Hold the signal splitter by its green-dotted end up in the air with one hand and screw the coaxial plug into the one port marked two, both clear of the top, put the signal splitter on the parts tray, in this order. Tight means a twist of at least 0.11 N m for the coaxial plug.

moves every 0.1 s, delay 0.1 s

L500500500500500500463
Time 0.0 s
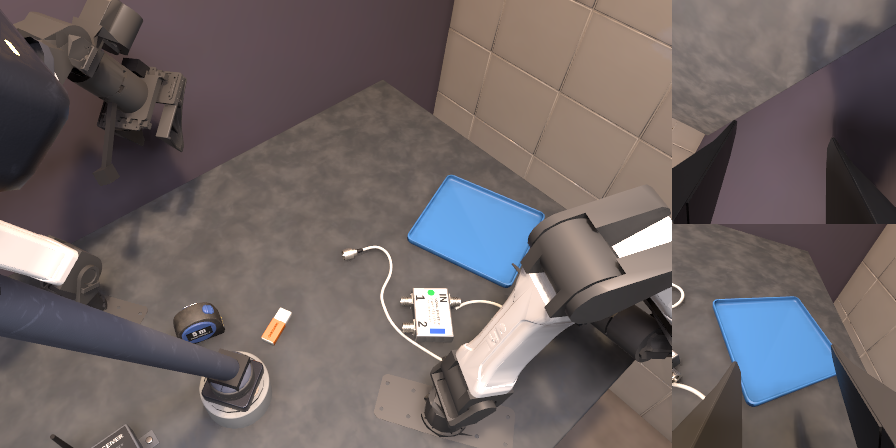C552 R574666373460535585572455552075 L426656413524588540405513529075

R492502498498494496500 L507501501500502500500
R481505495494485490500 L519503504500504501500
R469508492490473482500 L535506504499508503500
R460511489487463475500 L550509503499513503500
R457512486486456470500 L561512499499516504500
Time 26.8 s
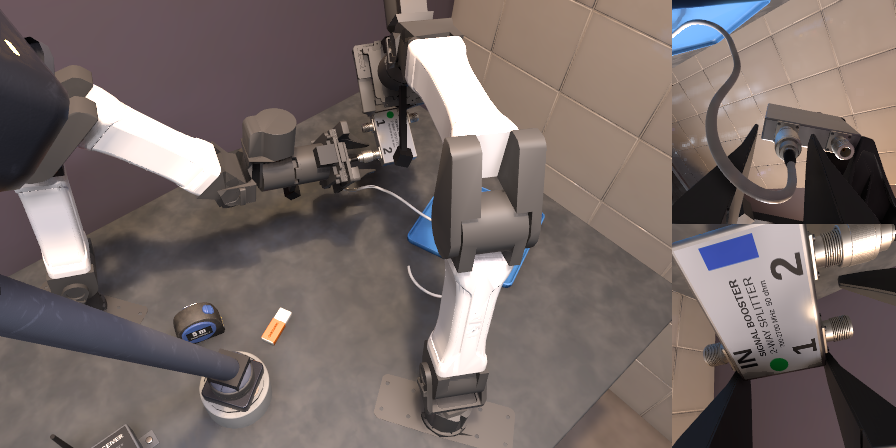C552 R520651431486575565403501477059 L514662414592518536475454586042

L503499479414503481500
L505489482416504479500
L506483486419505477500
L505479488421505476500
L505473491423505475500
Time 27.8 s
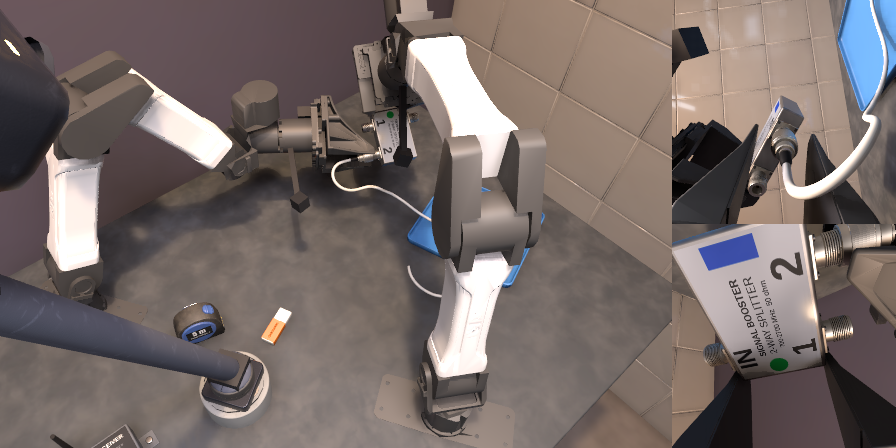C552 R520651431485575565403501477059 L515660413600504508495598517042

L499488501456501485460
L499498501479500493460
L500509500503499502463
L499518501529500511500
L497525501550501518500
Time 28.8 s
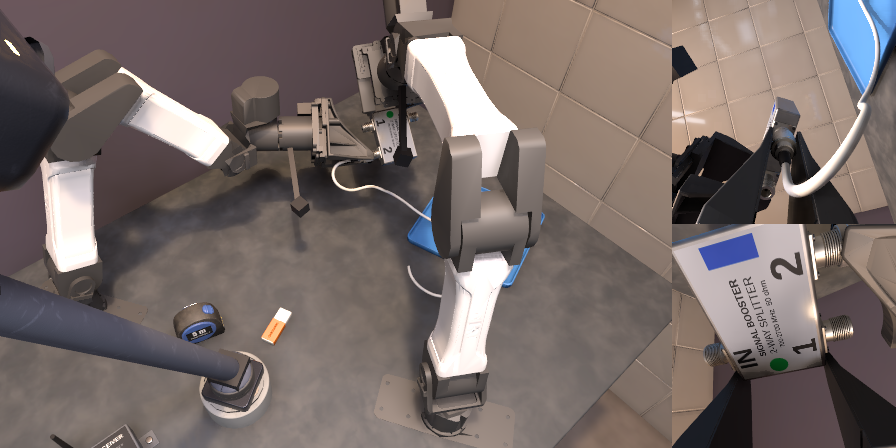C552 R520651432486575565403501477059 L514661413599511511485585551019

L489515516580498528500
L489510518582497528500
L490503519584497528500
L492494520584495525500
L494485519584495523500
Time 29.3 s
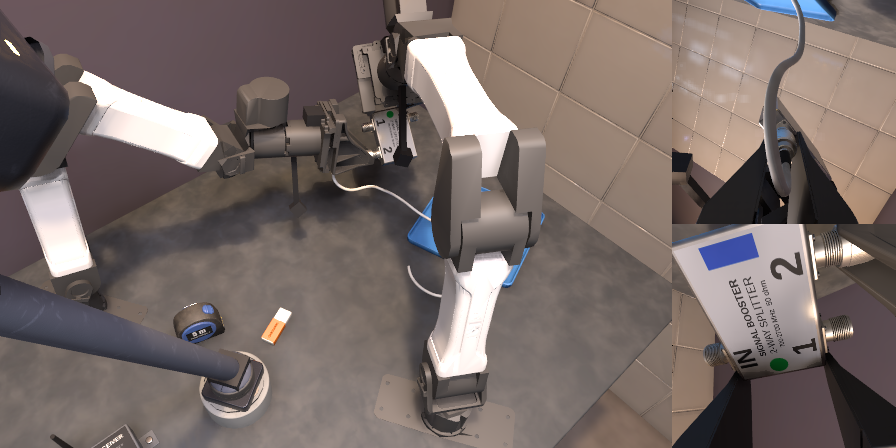C552 R520651432486575565403501477059 L514662414594520528472498596019

L495480517585494521500
L496477514585494521500
L498474512584495519500
L498471508582495517500
L498470505581496516500
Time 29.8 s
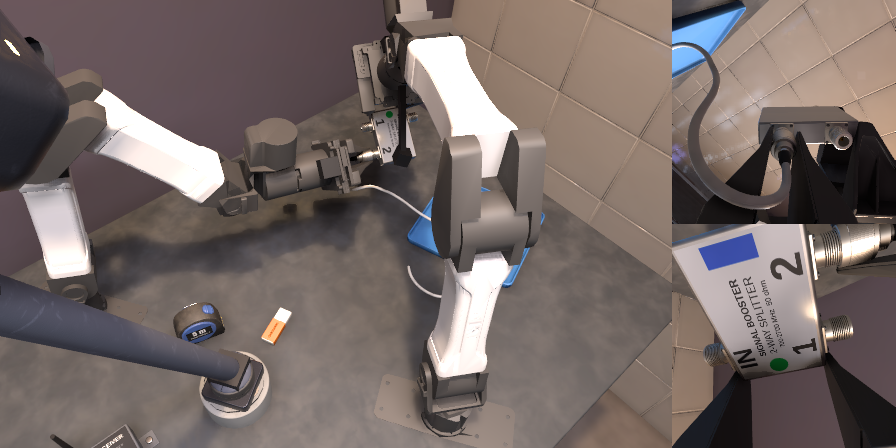C552 R520651432485575565403500477059 L513662415589512544483418555019

L498469501580496516500
L499473498576497515500
L499479497569498514500
L500489497551500511500
L501497497531501508500
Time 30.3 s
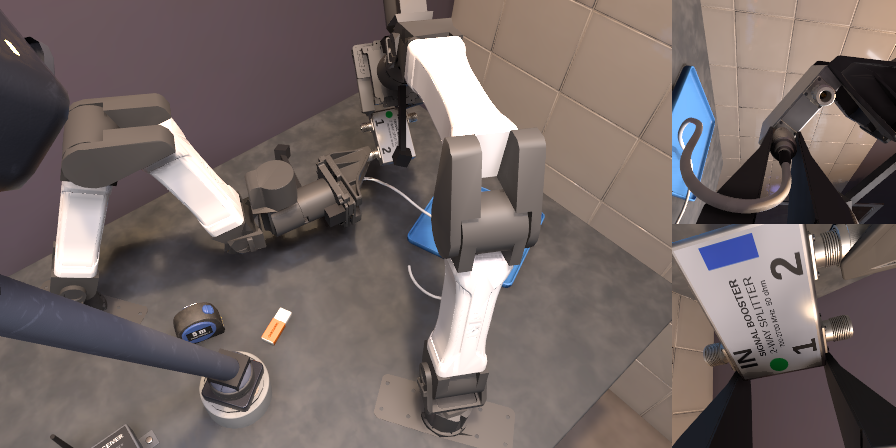C552 R520651431485575564403500477059 L514661416588495547504402481019

L501500496
L501500497
L501500498503501501500
hold
hold
L501504499497501500523
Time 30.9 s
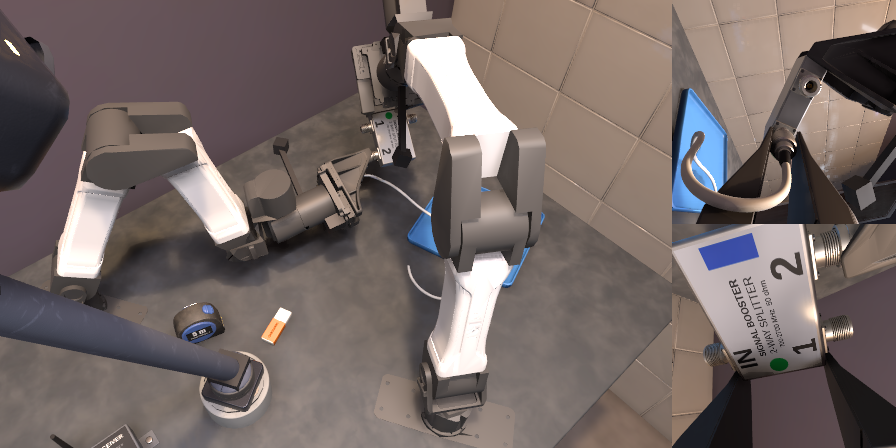C552 R520651431485575564403500477059 L514661415588492546508405469019

L501508500491501499500
L500517501476500498500
L499525501459499495500
L497530498441498492500
L496534495426497489500
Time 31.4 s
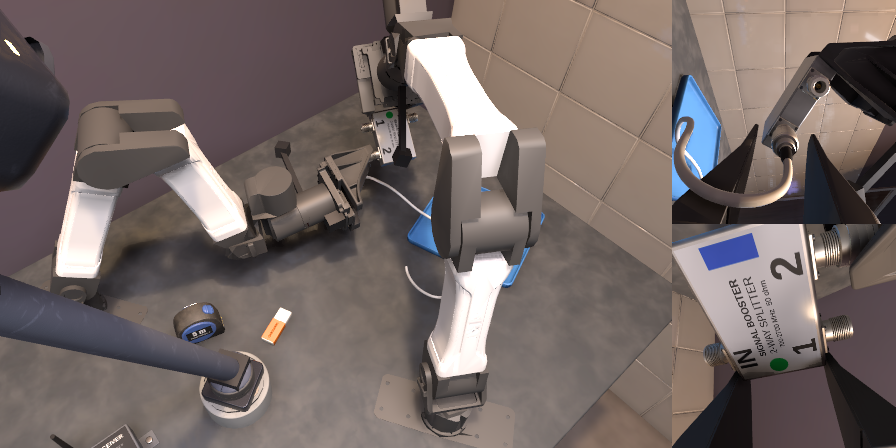C552 R520651431486575564403501477059 L514661415589495545503401485042

L496532490416498487500
L496529485412498486500
L497525482412500486500
L498521480414501486500
L499516478416502485500
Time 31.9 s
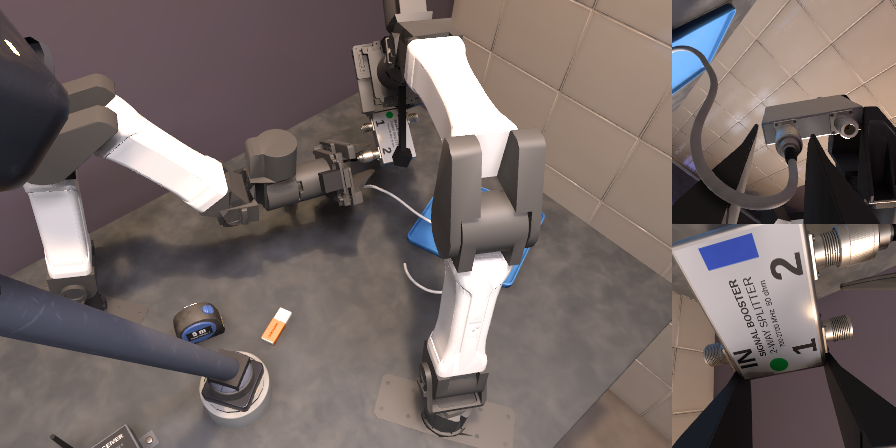C552 R520651431486575564403501477059 L514662414591514540480432570042

L500510477416503484500
L501504477414503483500
L503498479414503481500
L504489482417504480500
L506483486420504478500
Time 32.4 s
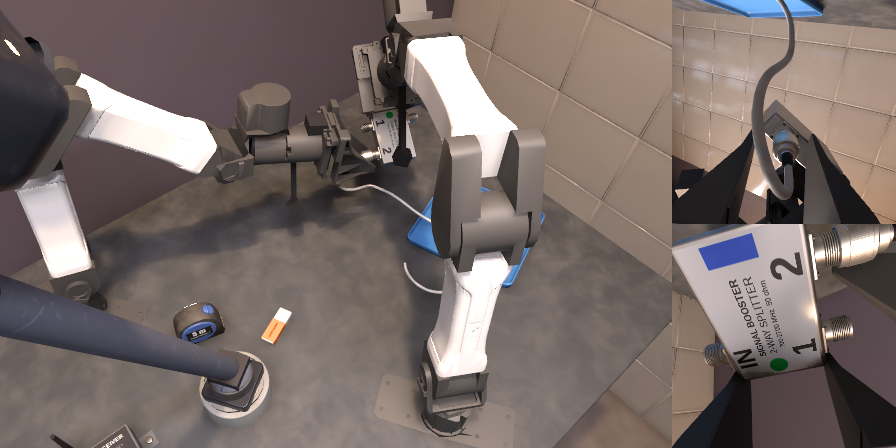C552 R520651431486575564403501477059 L514662413595520523474519595042

L506478488422505477500
L505474491423505475500
L503472494422505474500
L501472497421505474500
L499475498423504475500
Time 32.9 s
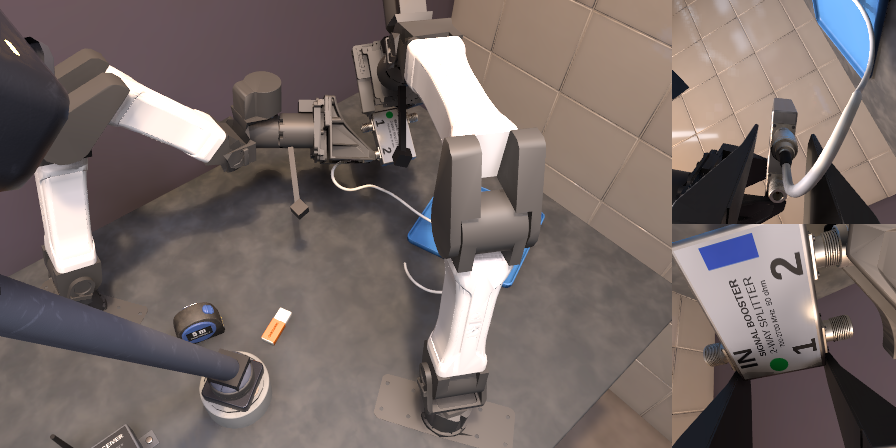C552 R520651431486575564403501477059 L515661413599509509488590543042

L498478500429504477500
L498484501441503481500
L499491501456501485460
L499500500480500493460
L500509500503499502472
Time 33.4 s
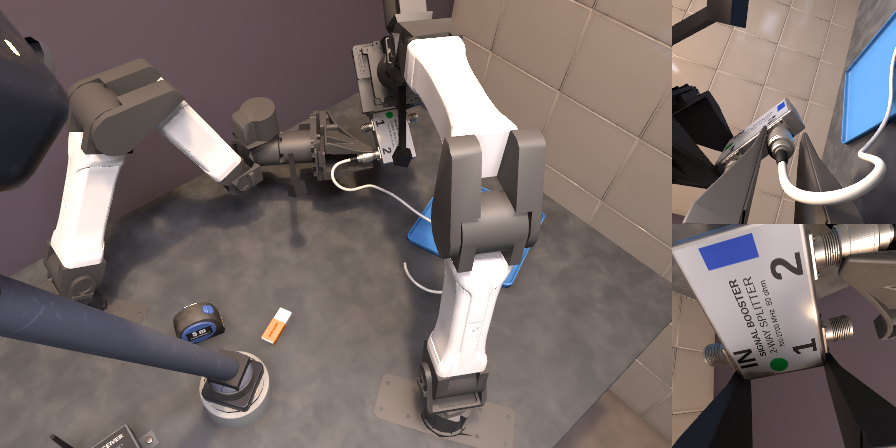C552 R520651431486575564403501477059 L515660414600496506505598480019

L499518500529500512500
L497525500550501519500
L495528502568502525500
L493528505577501528500
L492525508581501529500
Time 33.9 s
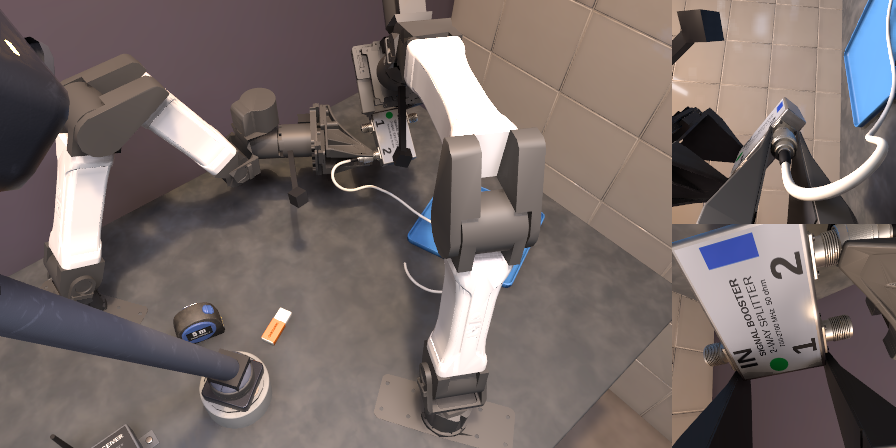C552 R520651431485575564403501477059 L515661413600503507495599517019

L491522511580500529500
L490519513580499528500
L489515516580498528500
L489510517582498528500
L490503518584497527500
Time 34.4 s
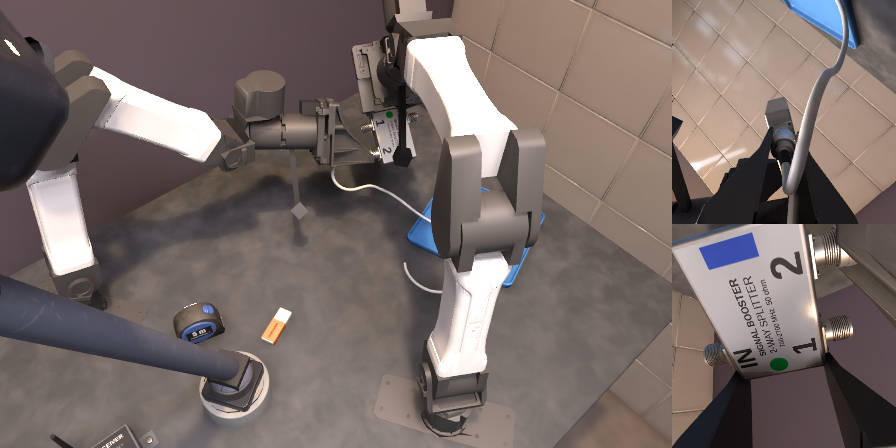C552 R520651431486575565403501477059 L514662414596519520474535590019

L492494518584496525500
L494485518584495522500
L496480516584495521500
L497477513585495520500
L499474510584496518500
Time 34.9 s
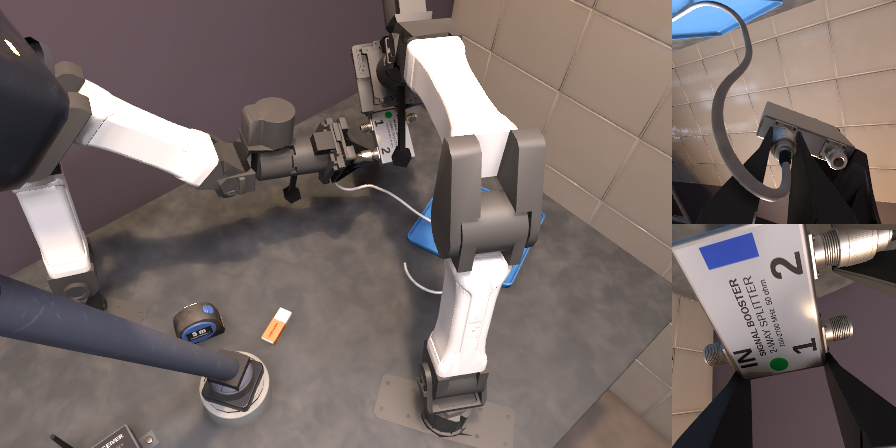C552 R520651431485575565403500477059 L513662415591519537475453585019

L499471508583496516500
L499469504581496515500
L500469501580497515500
L500473498575498514500
L500479496568499513500
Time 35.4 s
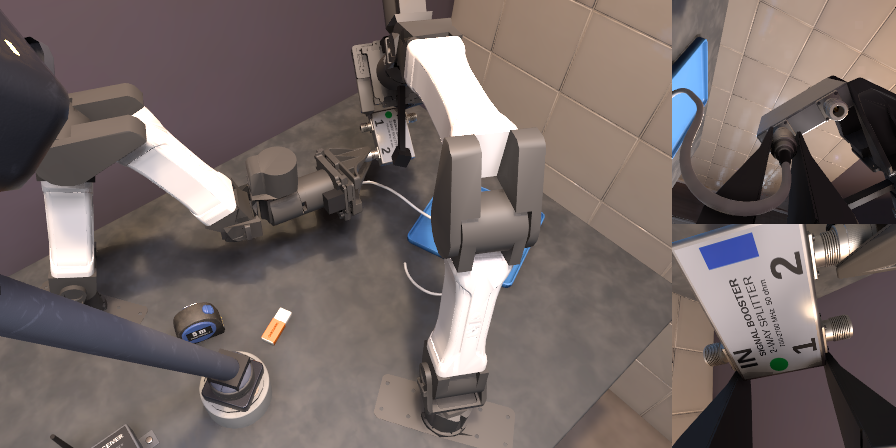C552 R520651431485575565403500477059 L514661415588501547497400508019

L500489496550500510500
L500497496531502507500
L500500496516502504500
hold
L501500497
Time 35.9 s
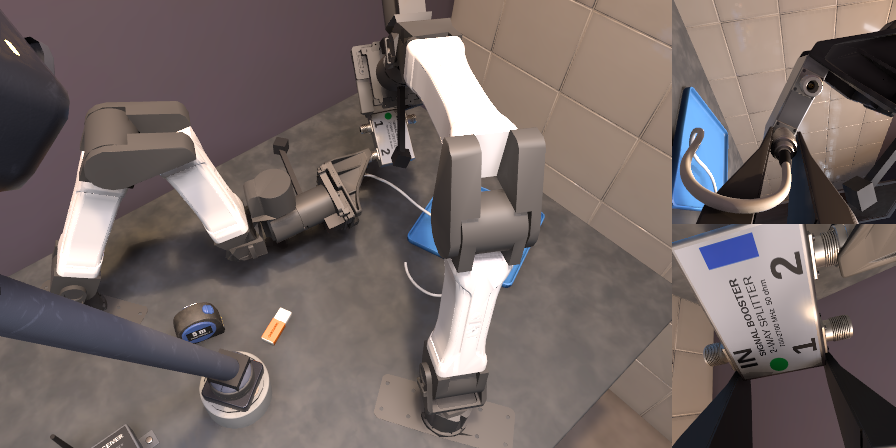C552 R520651431485575564403500477059 L514661415589493545509406468019

hold
L501500498500501499523
L501503499496501499500
L500508500490501498500
L499516502475499497500
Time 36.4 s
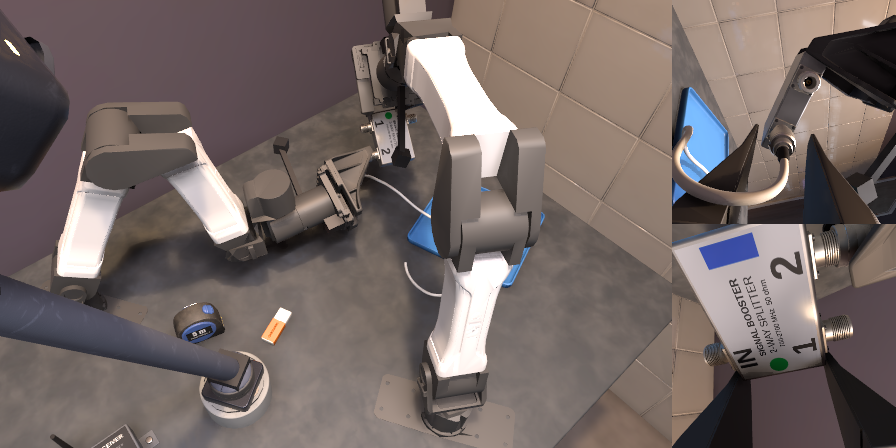C552 R520651431485575564403500478059 L514661415589492545508405469042

L498524502459498495500
L497529500441497492500
L496533497427496489500
L496532492417497487500
L497530486412498486500
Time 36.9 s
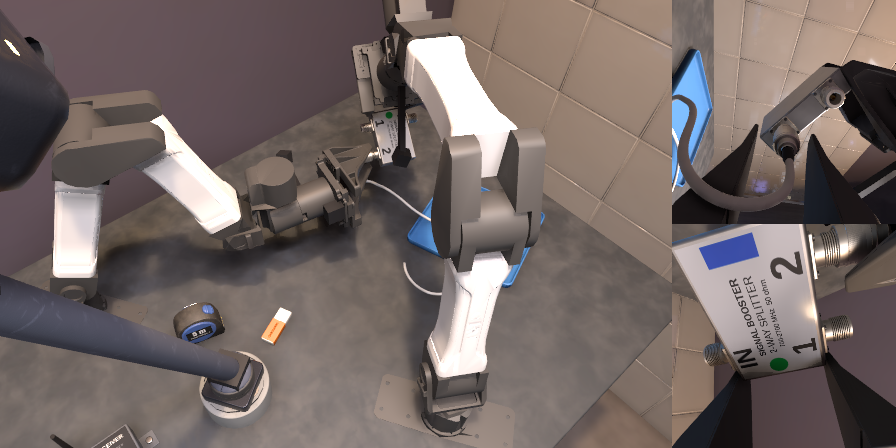C552 R520651431485575564403500478059 L514662415589504545493403523042

L498525482412499485500
L499521480414501485500
L500516478416502484500
L500510477416502483500
L502503477415503482500
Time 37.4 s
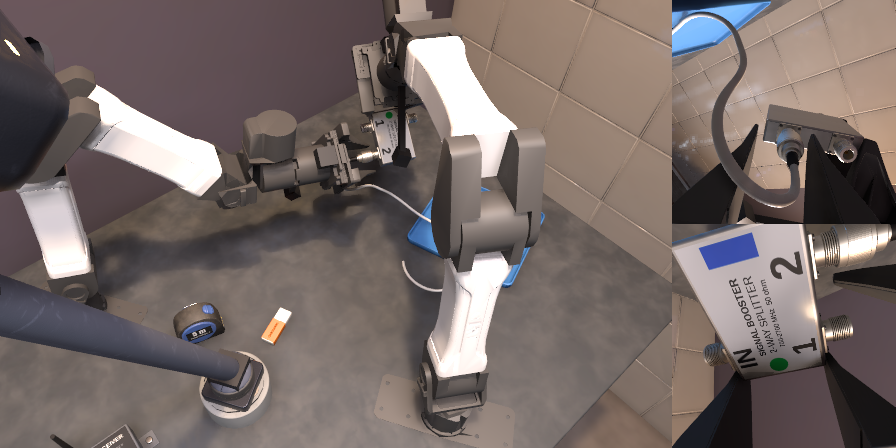C552 R520651431485575564403500478059 L514663414592518536476454585042

L503496480414503481500
L504488483417504479500
L505482487420505477500
L504480489422505476500
L504474492423505475500
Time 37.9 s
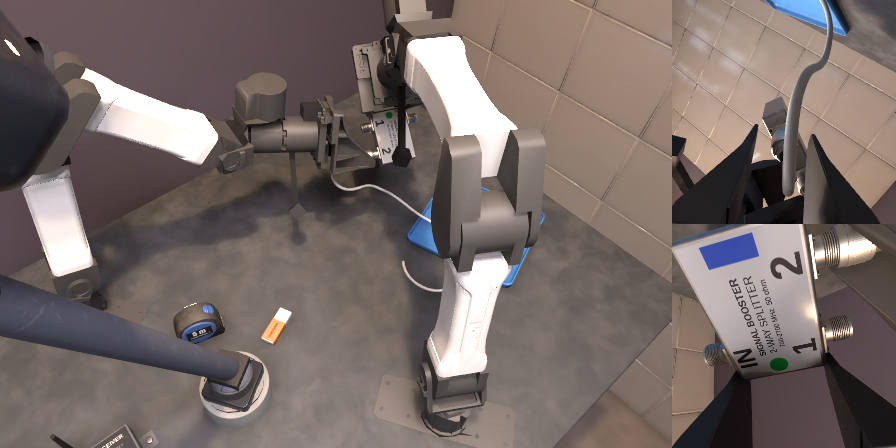C552 R520651431485575564403500478059 L514662413597518517476553582042

L502472494422505474500
L500472497422505473500
L499476498424505474500
L497480499429505476500
L498484500441503480500
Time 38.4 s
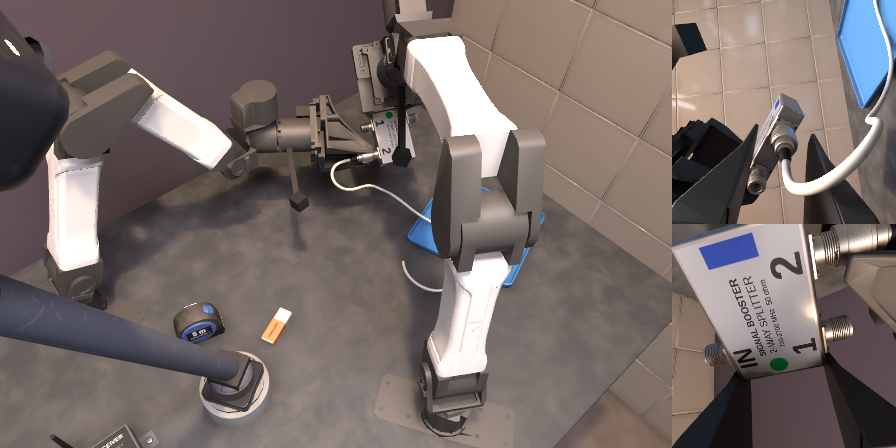C552 R520651431485575564403500478059 L514661414600504508494598518042

L498490500456502484460
L500499500480500493460
L501508500503500502472
L500517500529500512500
L498524500550501519500
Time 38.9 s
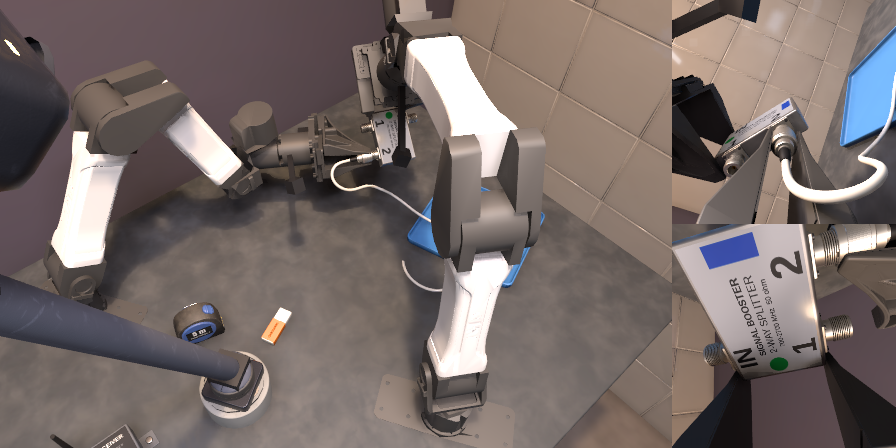C552 R520651431485575564403500478059 L514661414600495507506598479019

L496526501568501525500
L494527504578501529500
L493524507580500530500
L492521510580499529500
L491518513579498529500
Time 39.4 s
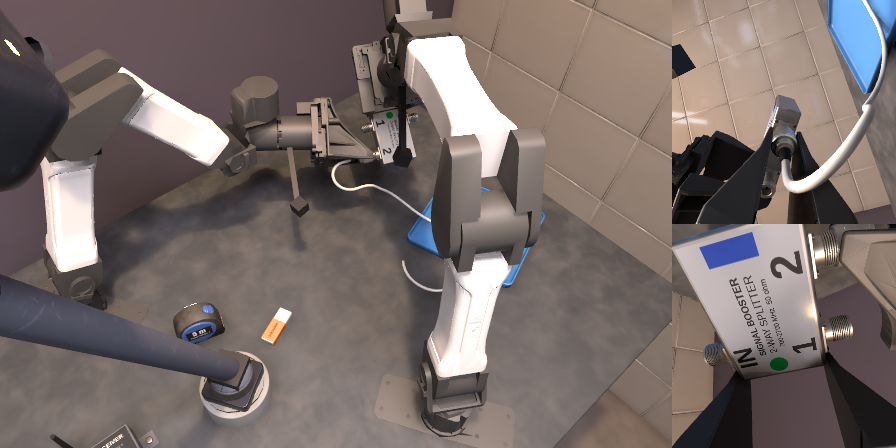C552 R520651431485575564403501477059 L514661414599510510486584552019

L490515516579497528500
L490510517581497528500
L490503519583496528500
L491494519583494525500
L493485519583493522500
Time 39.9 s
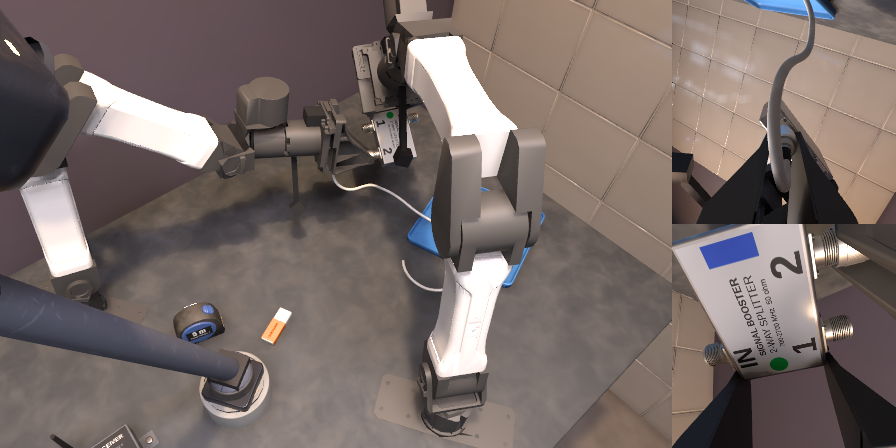C552 R520651431485575564403501477059 L514662414594520528472497596019

L494480517584493521500
L496477514584494520500
L498474511584494519500
L498471507582495517500
L498469504581495516500
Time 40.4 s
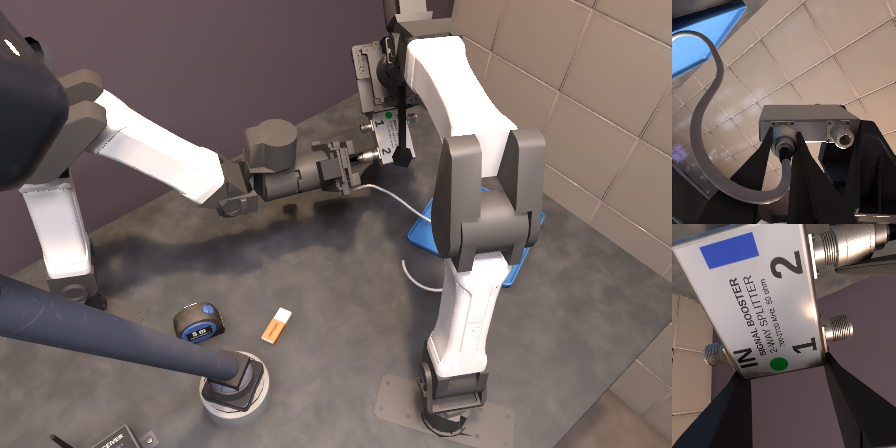C552 R520651431485575564403500477059 L514662415589511544484418554019

L498469501580496515500
L499473499576497514500
L499478498569498513500
L499488498550499510500
L500496497530501506500
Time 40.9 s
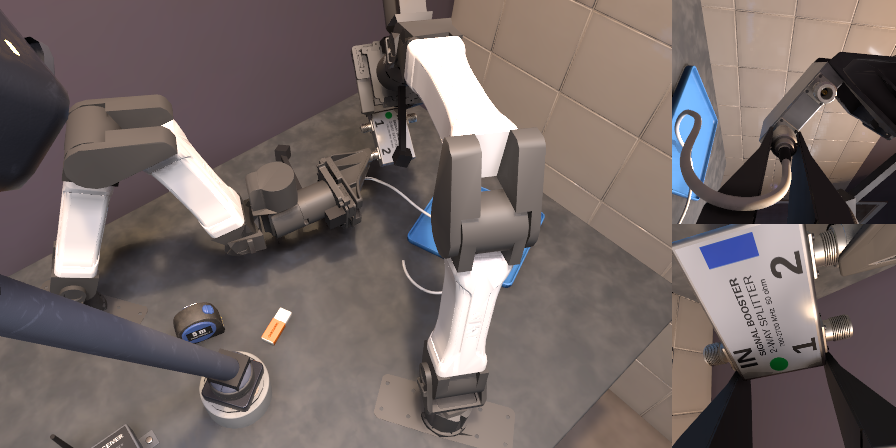C552 R520651431485575564403500477059 L514661415588495547506402480019

L500499497515501503500
hold
hold
L500502499497501499523
L500506500491501498500
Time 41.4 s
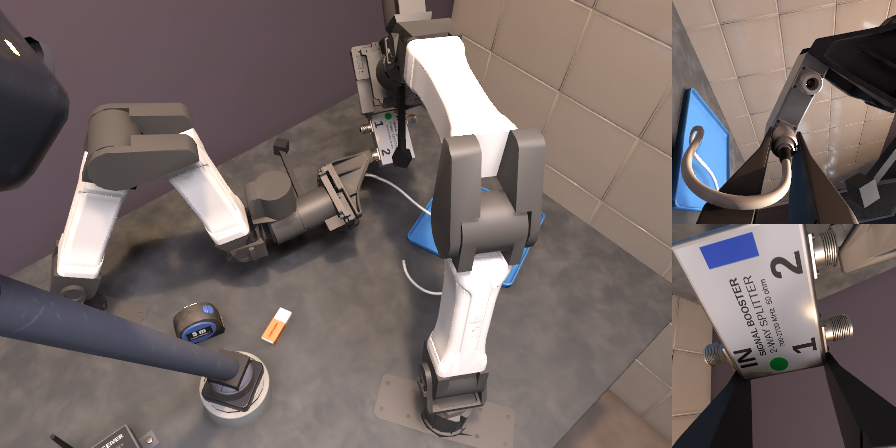C552 R520651431485575564403500476059 L514661415589493546509406468021

L499514501476500496500
L498522502459498494500
L497528499441497491500
L496532496427496489500
L496532491418497487500
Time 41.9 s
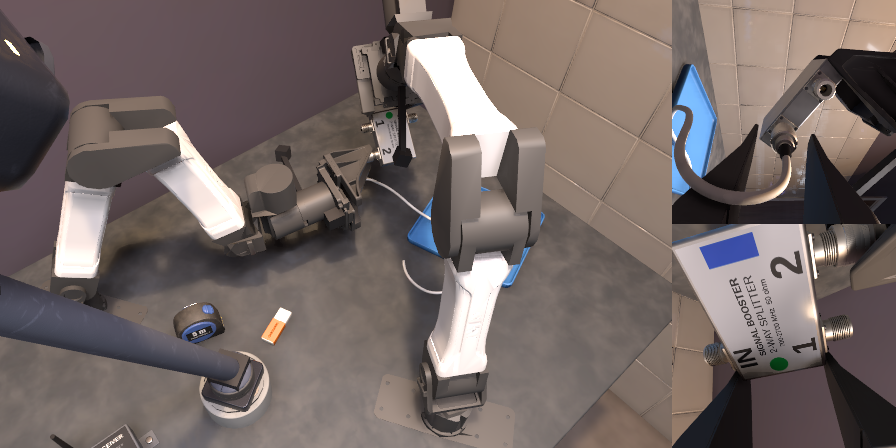C552 R520651431485575564403501477059 L514661414589500546497400505042

L496530487413498486500
L497526483413500485500
L498521482415501484500
L499516479416502484500
L501510478416503483500
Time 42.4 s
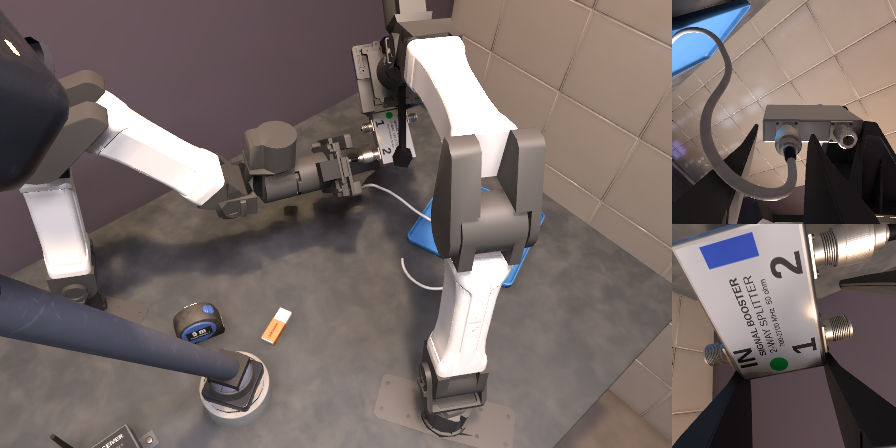C552 R520651431485575564403501477059 L513662414591515540478437575042

L502504478415503482500
L503498480414504480500
L504490482416504478500
L506483486420505476500
L506478489422506476500
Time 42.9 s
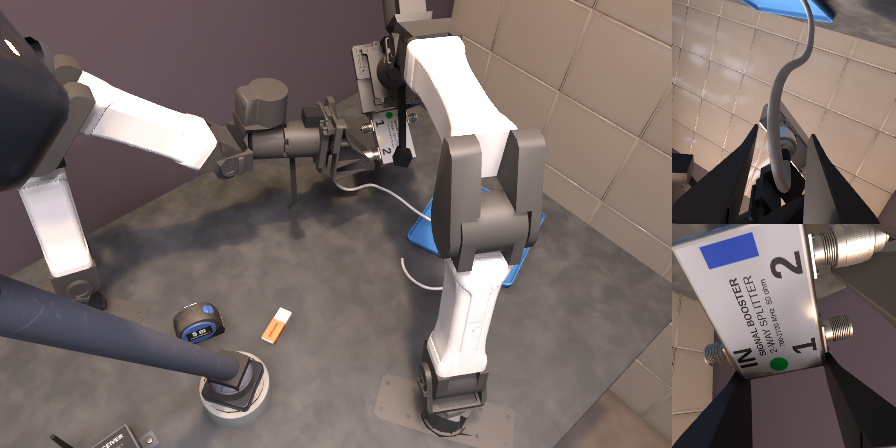C552 R520651431485575564403501477059 L514663413596520521474535590042

L505472492423505474500
L503471495422505473500
L500472496421506473500
L499476498424505474500
L497479499429505476500
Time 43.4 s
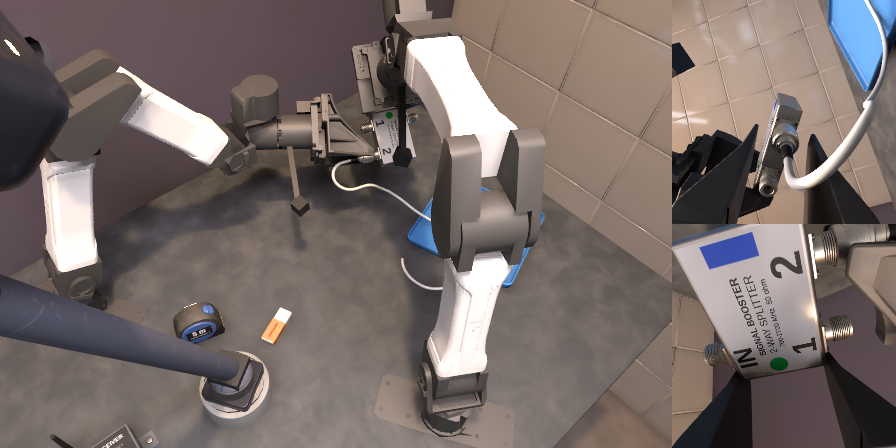C552 R520651431485575564403501477059 L514661414599505509492596527042

L498484500442503480500
L499491500456502485460
L500500499480501493460
L501509500503500502460
L500517500529500511480
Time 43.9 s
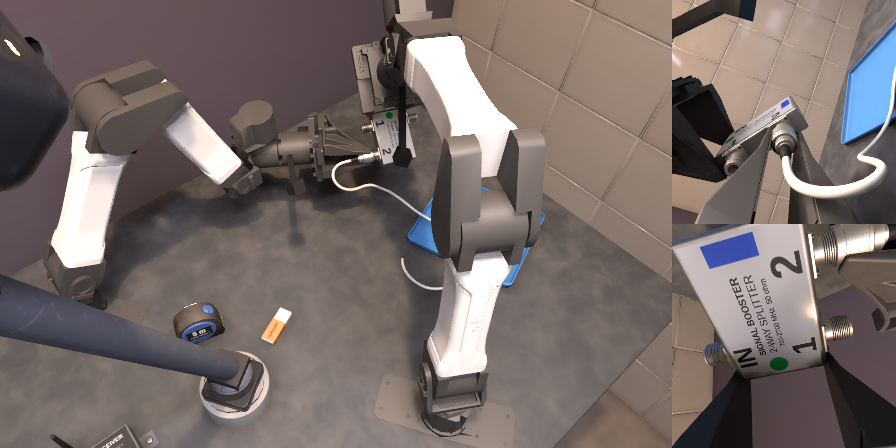C552 R520651431485575564403501477059 L515661414600495507506597479019

L499524501550501519500
L496527502568501525500
L494527504578500529500
L492524507581499530500
L491521510581499530500
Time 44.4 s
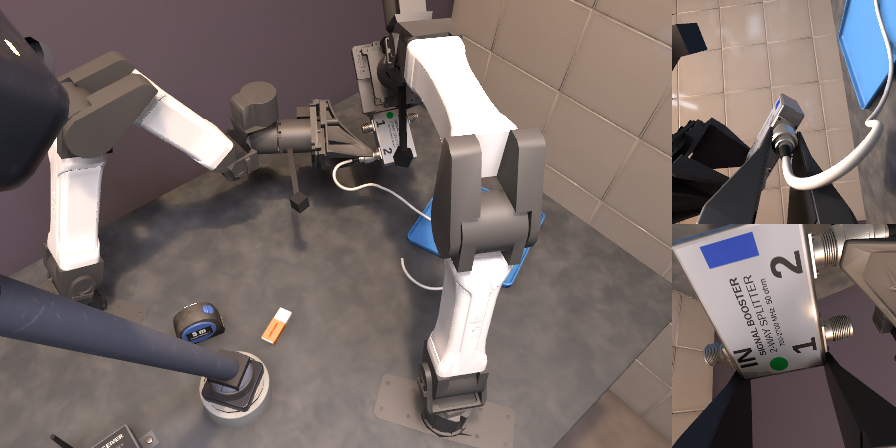C552 R520651431486575564403502476059 L515661414599508510488589544019

L490518514580498529500
L490514517579497529500
L490509518581497529500
L490503519583496528500
L491494519584494526500
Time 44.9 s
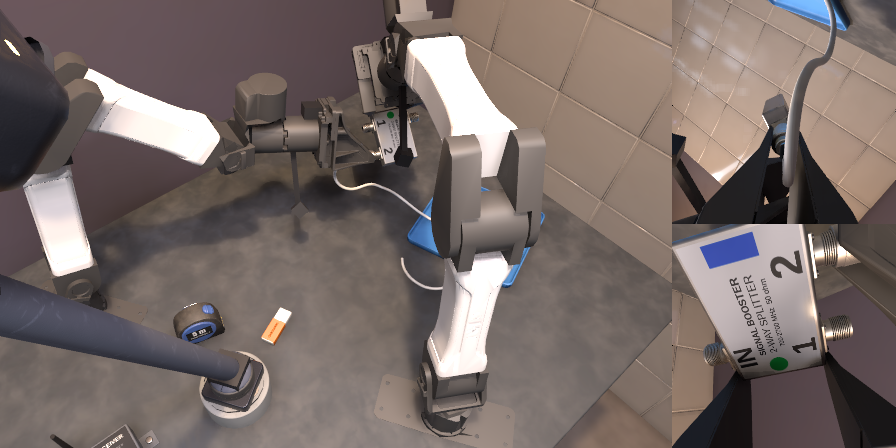C552 R521651431486575565403502477059 L514662414596519523473525593019

L493485518584493523500
L494481516585493521500
L495478515585493521500
L497475512584494519500
L499472509582494518500
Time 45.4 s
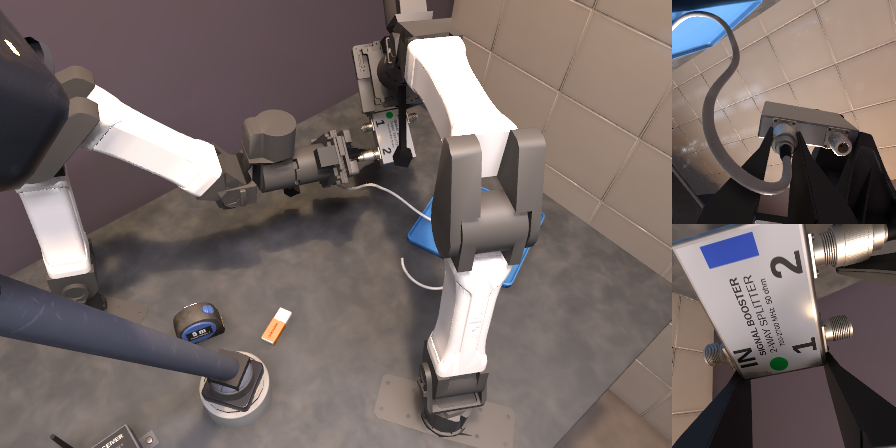C552 R520651431485575564403501477059 L513662415590514542479429567019

L499470505581495517500
L499470501580496516500
L499473498576497515500
L499479497569498514500
L500488497551499511500
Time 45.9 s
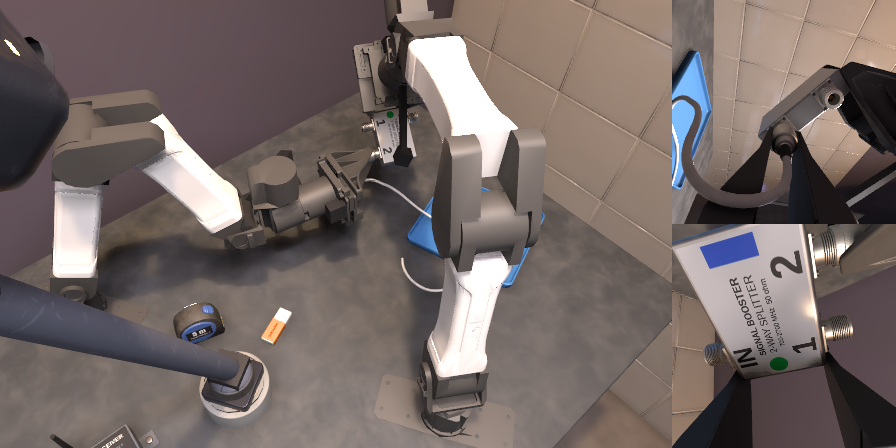C552 R520651432485575565403500477059 L514661415588499547499400499019

L500496497532500507500
L500498497517501504500
L500498498508501501500
hold
hold
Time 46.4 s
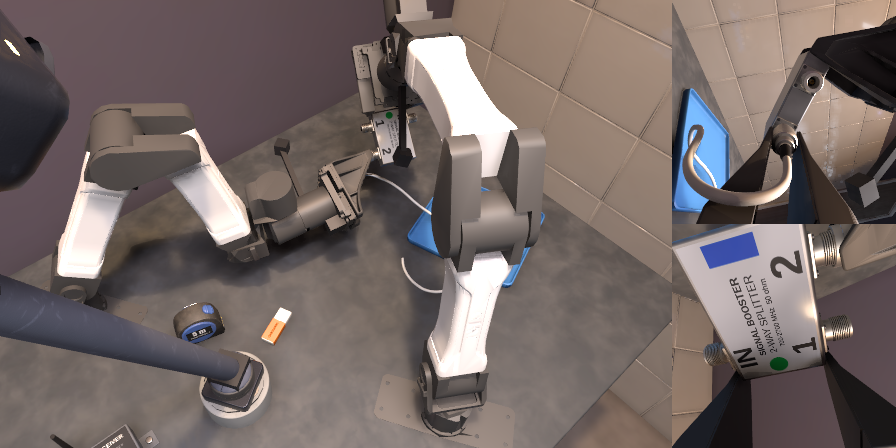C552 R520651431485575564403500477059 L514661415589492546509406468019

L500501499498501499523
L500505500492501499500
L500513501477500497500
L498522502459498495500
L497528500441497492500
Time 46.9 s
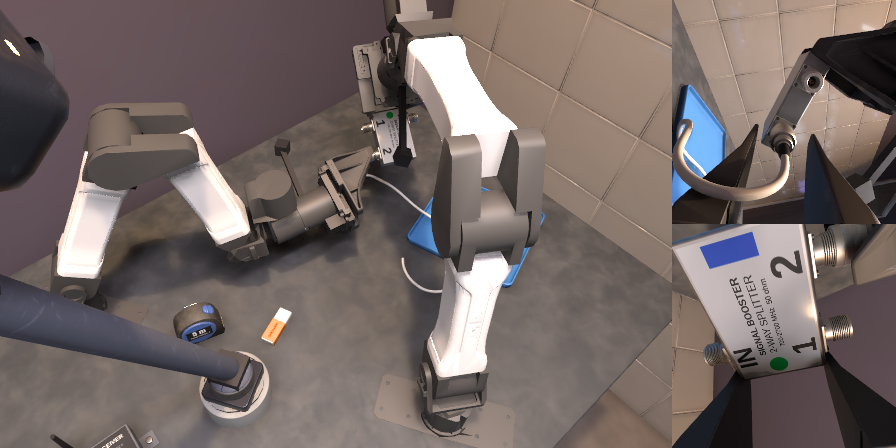C552 R520651431485575564403501477059 L514661415589494545504403478042

L496533497426497489500
L496533492417497487500
L496531487412499485500
L498526483413500485500
L499521480415501485500
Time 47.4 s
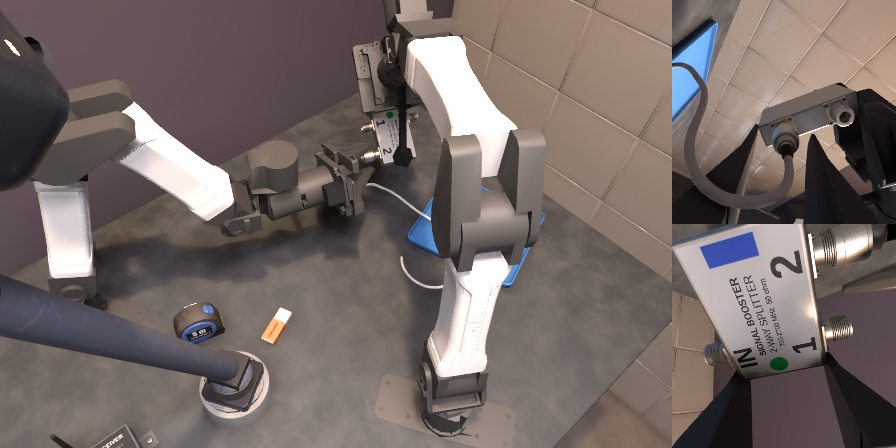C552 R520651431485575564403501477059 L514662415590511543483418555042

L500515478416502484500
L501509477416503483500
L501505478415503482500
L502499479414503481500
L504490482416504479500
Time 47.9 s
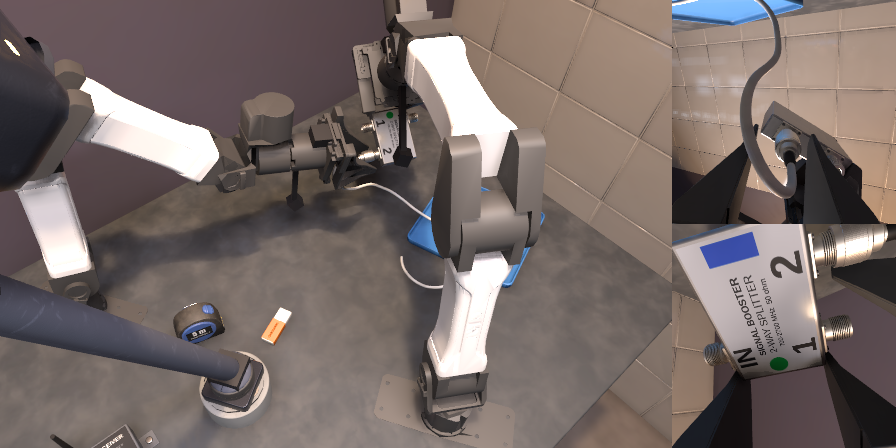C552 R520651431485575564403501477059 L514663414593520529473488595042

L506482486420505477500
L505479489422506476500
L504474492423505475500
L503472494422505474500
L501472495421505473500
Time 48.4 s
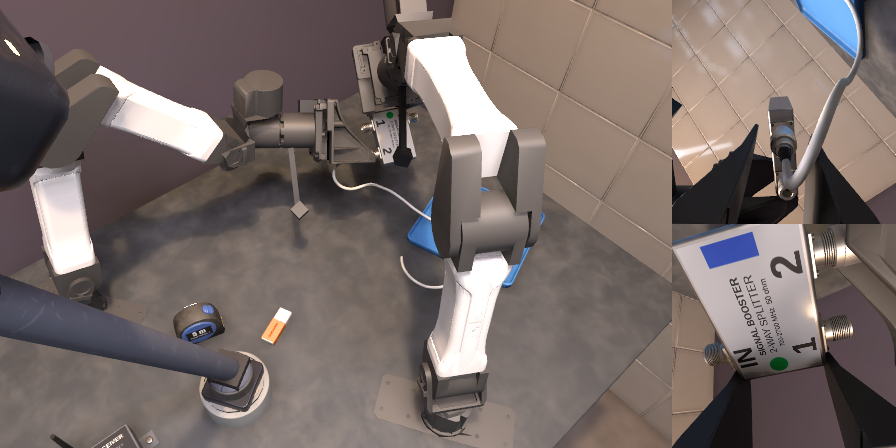C552 R520651431485575564403501477059 L514661414598514513481572567042

L500476497424505474500
L498480498429505476500
L498484499441503480500
L499490500456502485460
L500499499480501493460
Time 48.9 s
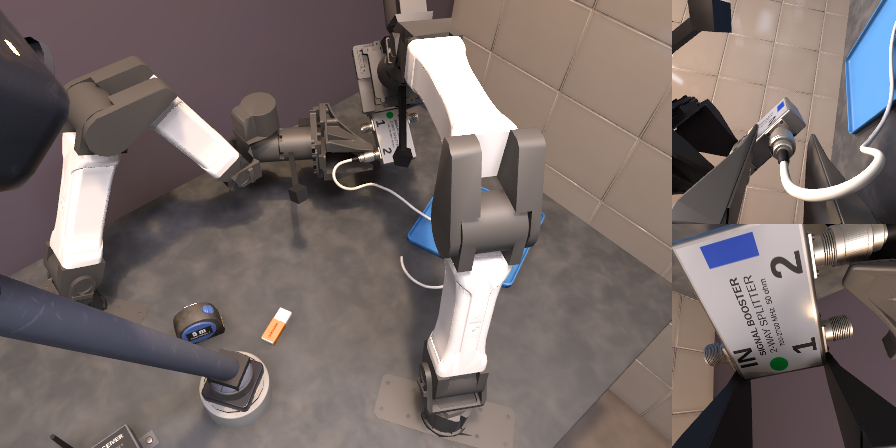C552 R520651431485575564403501477059 L515661414600499507502600491037

L500508500503500502474
L499517500529500511500
L498524501550501519500
L496526503568501525500
L494526506578501529500
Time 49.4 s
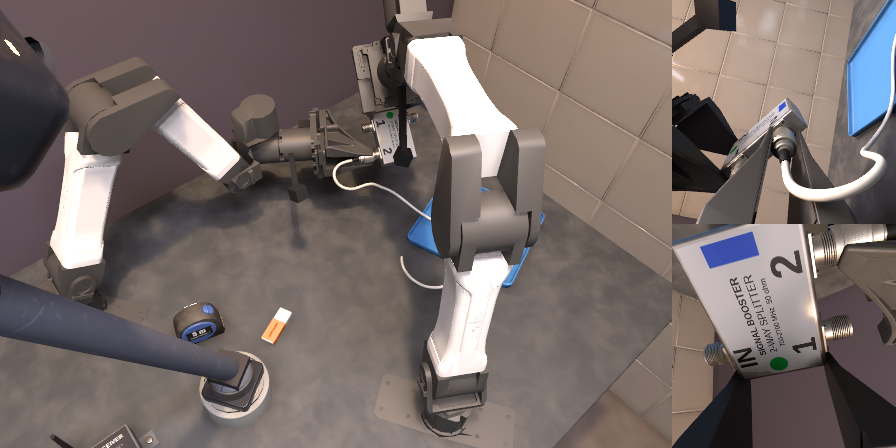C552 R520651432486575565403501477059 L515661414600502507498599510019

L492524509581499529500
L492521511581499529500
L491517514579498528500
L490513517579497528500
L490508518581497528500
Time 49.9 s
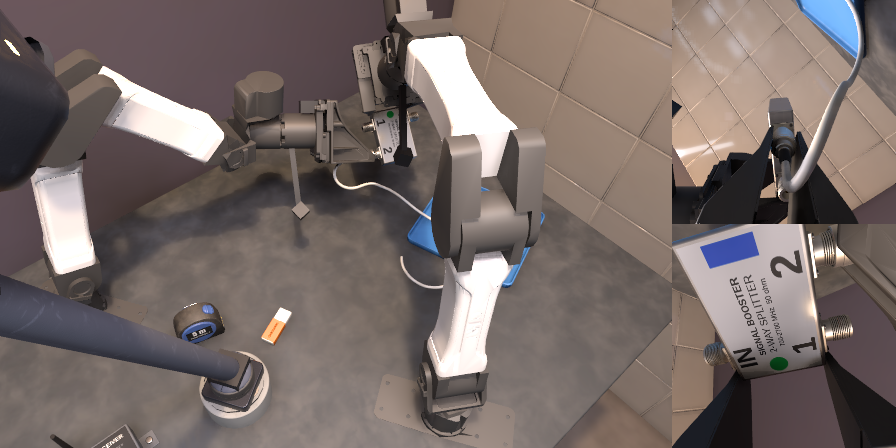C552 R520651432486575565403501477059 L514662414597516516478558579019

L491501519584496527500
L492491519584495524500
L494483519584494522500
L495478517585494520500
L497475514585494520500
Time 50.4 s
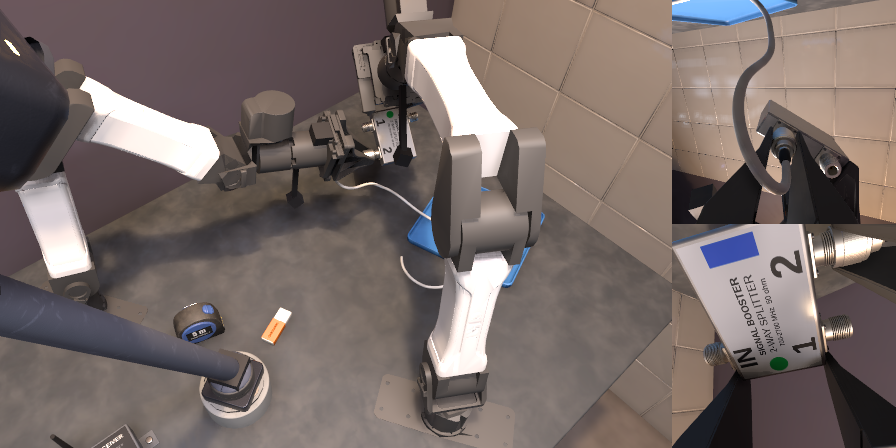C552 R520651432485575565403501477059 L514662415592519534473468591019

L498472511584495518500
L499470507583495517500
L499468504581496516500
L500468500580497515500
L500472497576498515500
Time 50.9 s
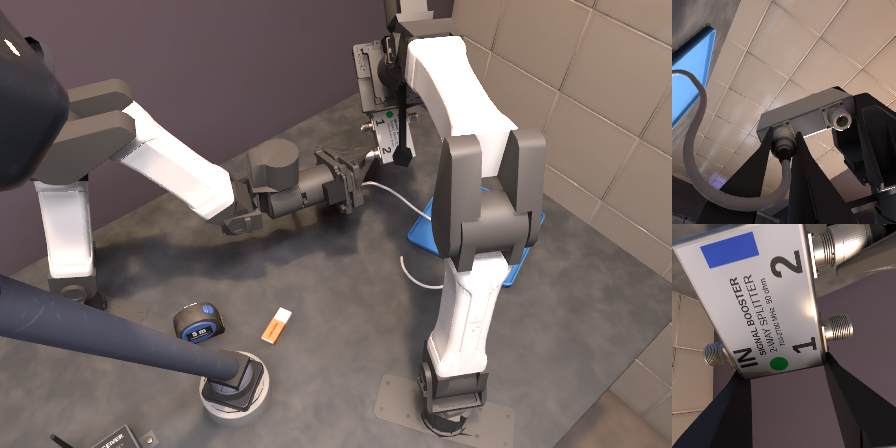C552 R520651432485575565403500477059 L514662416588505547493403523019

L501478495570499514500
L501488495551500511500
L501497496531501507500
L501499497
hold
